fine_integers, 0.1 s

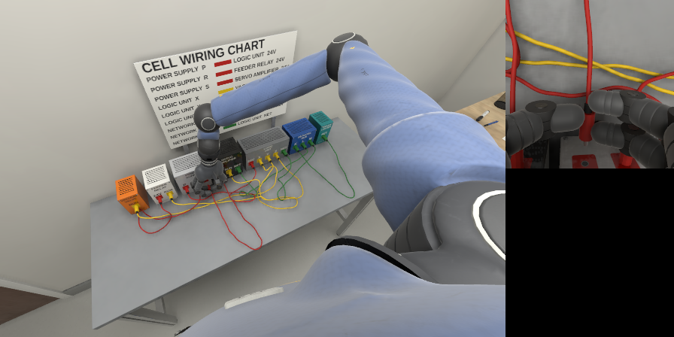R 649 -86 50, -1 16 -99, -1 99 16, 4, tips 0 -16 159, 15 8 161, -15 12 160. Base. Head -26 52. Camera 126 -39 828, 56 -27 -79, -44 -90 0
64858,-8637,4963,171,-31201,-2471,387,0,-1630,15872,1517,782,16088,-1517,1232,16009,0,0,0,-4511,8993

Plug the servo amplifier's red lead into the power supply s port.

65718,-8506,4891,274,-31341,-2533,0,0,-1273,15709,1517,457,15886,-1517,963,15856,0,2,-1,-4522,8995
